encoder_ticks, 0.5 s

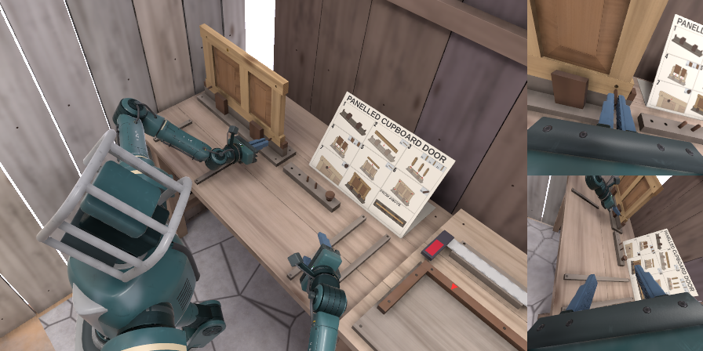R joints 82 44 -76 110 -73 40 -85, 462 10 224, 17 87 -46, 53 32 79, 67. L joints 71 98 -106 118 -25 -50 -56, 447 546 90, 87 44 -23, 47 -88 6, 7. Torso joints 322. Base. Camera 206 -525 1170, 15 64 -75, 98 -21 1
2978,2548,1189,3300,1219,2505,1086,67,2857,3160,845,3386,1769,1481,1409,7,322,0,0,2048

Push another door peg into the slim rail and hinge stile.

2978,2548,1189,3299,1219,2505,1085,67,2857,3155,848,3378,1772,1487,1407,0,322,0,0,2048
